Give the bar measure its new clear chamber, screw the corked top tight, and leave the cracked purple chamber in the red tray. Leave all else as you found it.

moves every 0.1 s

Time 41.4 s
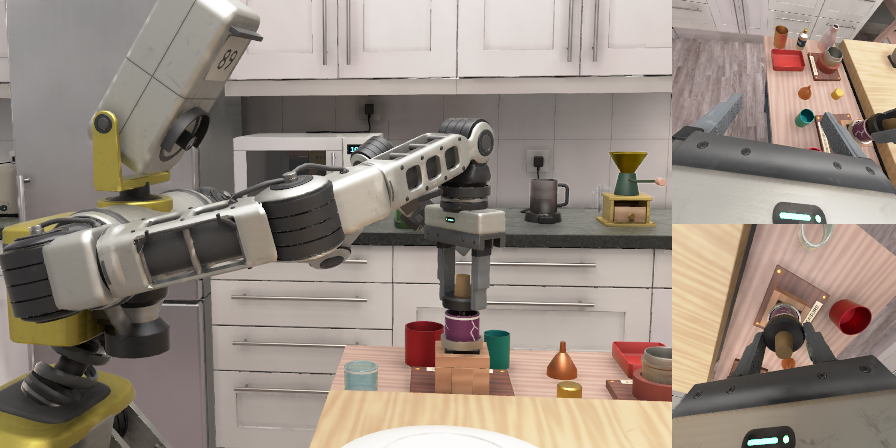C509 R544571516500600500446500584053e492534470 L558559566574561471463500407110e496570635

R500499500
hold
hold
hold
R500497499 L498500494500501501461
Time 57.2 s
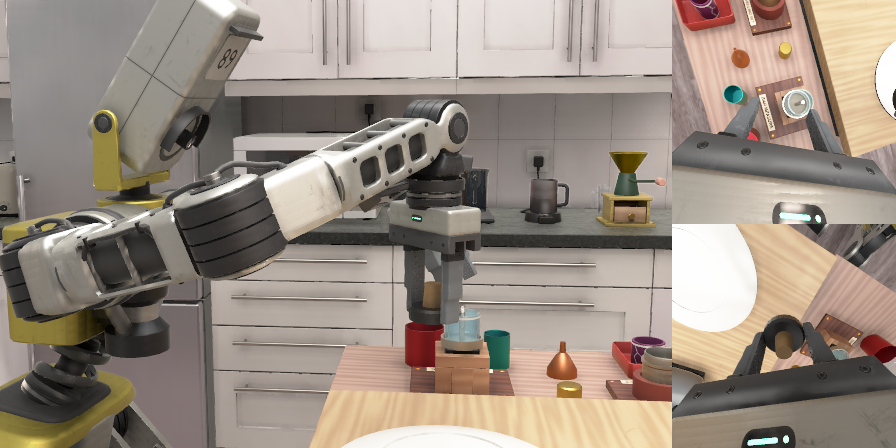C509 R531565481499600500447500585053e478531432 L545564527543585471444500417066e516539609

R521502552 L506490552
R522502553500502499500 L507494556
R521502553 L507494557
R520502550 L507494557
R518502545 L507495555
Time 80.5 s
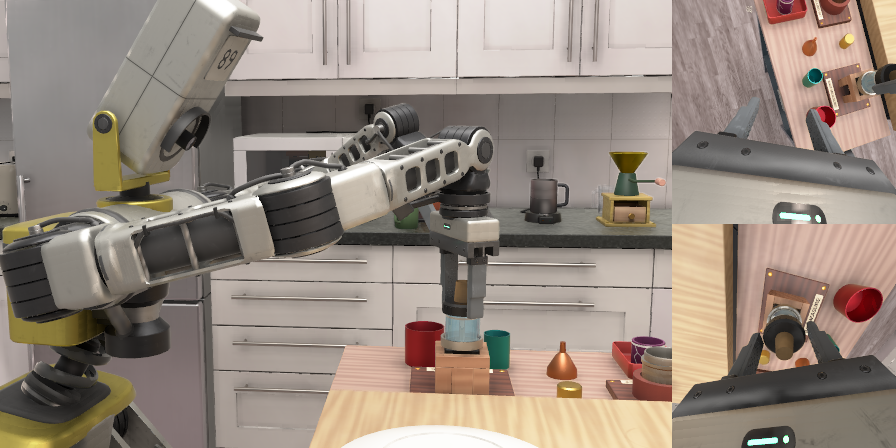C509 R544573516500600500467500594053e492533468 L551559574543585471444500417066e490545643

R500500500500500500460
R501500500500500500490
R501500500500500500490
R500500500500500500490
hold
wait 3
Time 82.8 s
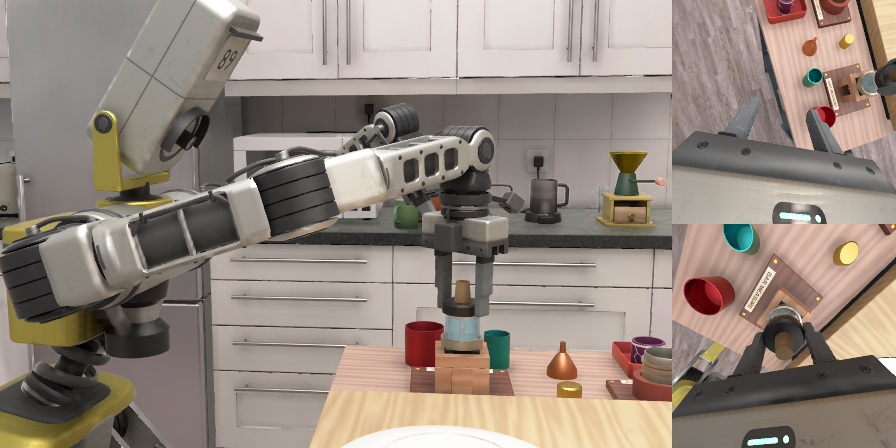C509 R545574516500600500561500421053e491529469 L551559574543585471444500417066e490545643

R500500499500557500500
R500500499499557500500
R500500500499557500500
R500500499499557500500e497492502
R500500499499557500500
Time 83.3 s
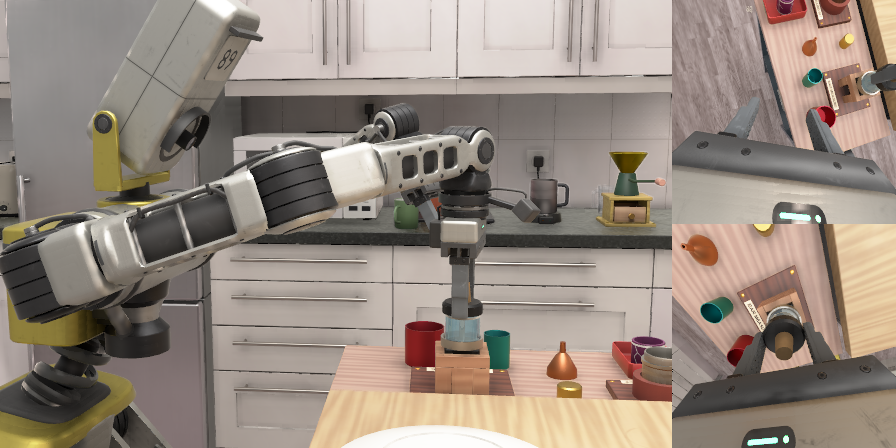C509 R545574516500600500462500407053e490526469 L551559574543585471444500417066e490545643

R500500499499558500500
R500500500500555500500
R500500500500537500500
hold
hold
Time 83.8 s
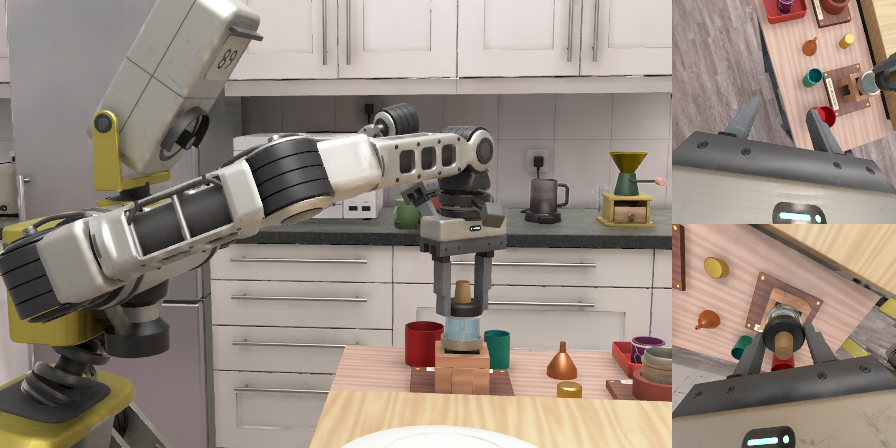C509 R544574516500600500413500451053e489524470 L551559574543585471444500417066e490545643

hold
R500500499500506500530
hold
hold
hold
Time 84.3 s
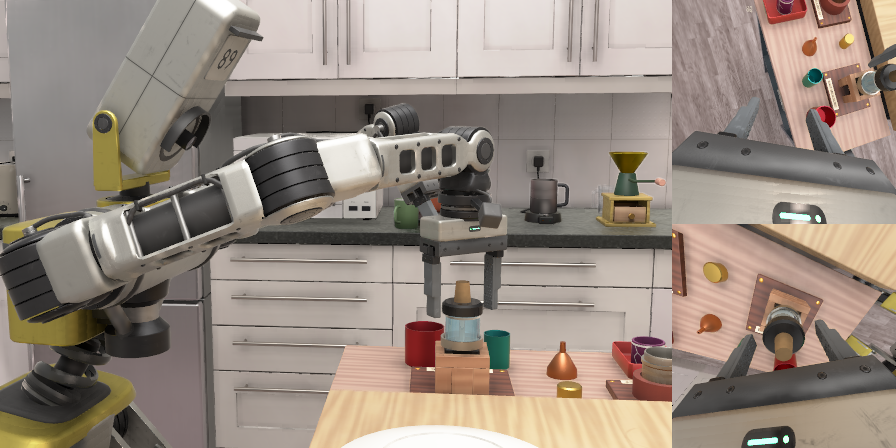C509 R544574515500600500410500455083e489524469 L551559574543585471444500417066e490545643

R500497501500500500500
R500491501
R498482500500498498500
R495473498501496495500
R490469496502494492527
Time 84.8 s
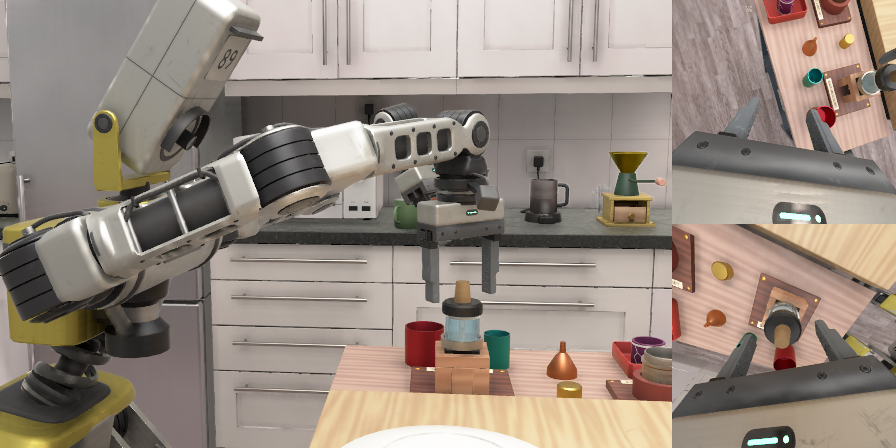C509 R544567515503600501412503453083e487520468 L551559574543585471444500417066e490545643

R483469494503491490500
R475475492503489488500
R467482489503488486500
R465488489502489486500
R466492489501490487500
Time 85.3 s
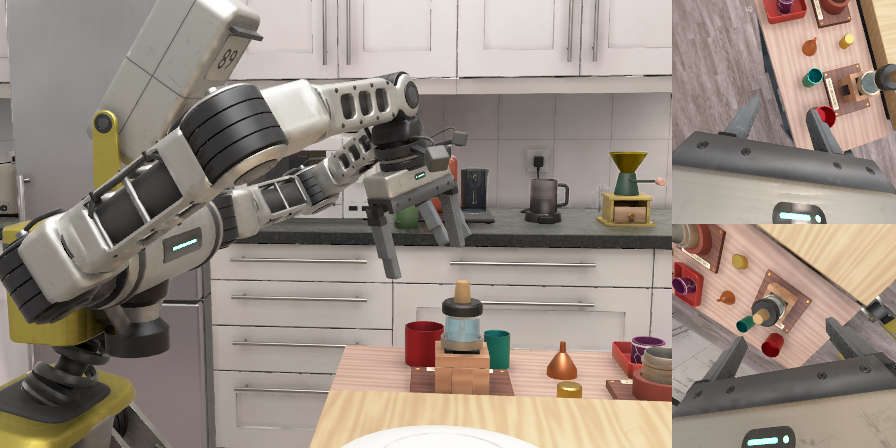C509 R530555511526596508425525438110e476510447 L551559574543585471444500417066e490545643

R473495492501492490500
R481498494500494494500
R489499497500497497500
hold
hold
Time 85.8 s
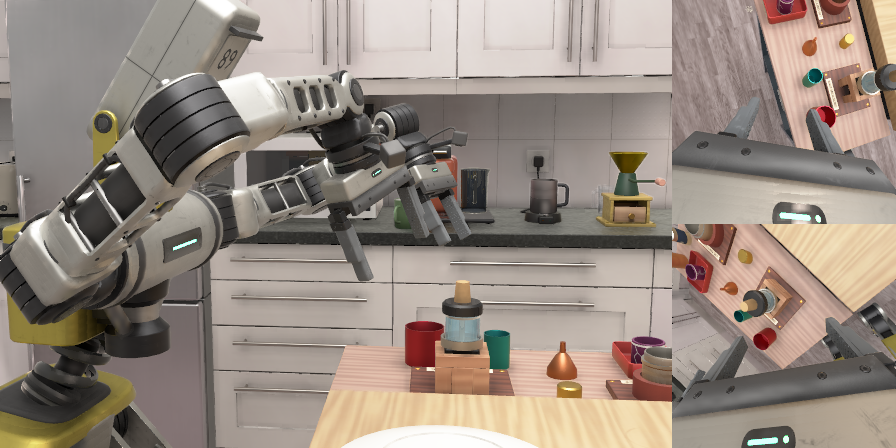C509 R521553508536593512434534433110e469509437 L551559574543585471444500417066e490545643

hold
hold
hold
hold
hold
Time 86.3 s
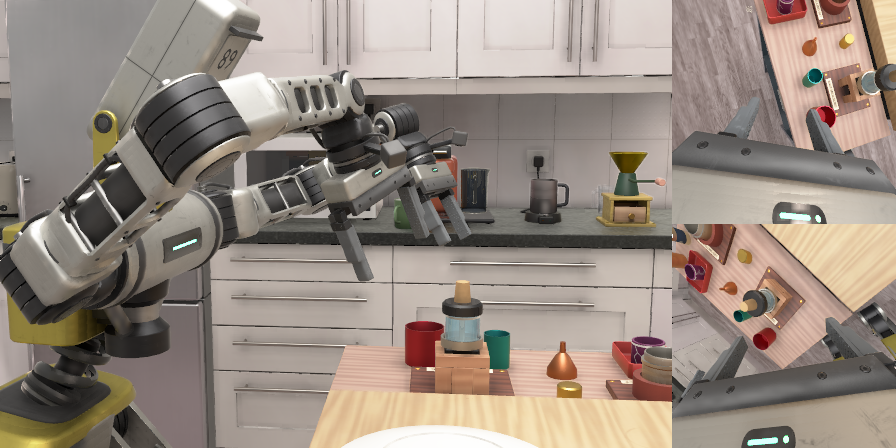C509 R521553508535593512434534433110e469509437 L551559574543585471444500417066e490545643

hold
hold
hold
hold
hold
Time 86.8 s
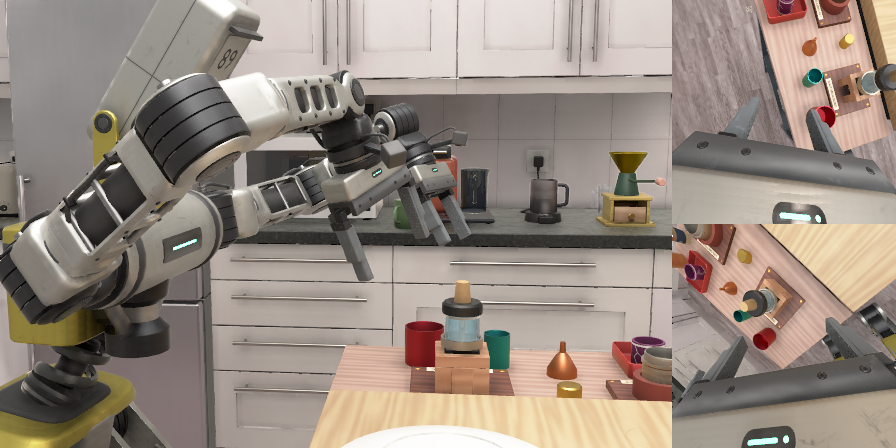C509 R521553508535593512434534433110e469509437 L551559574543585471444500417066e490545643

done
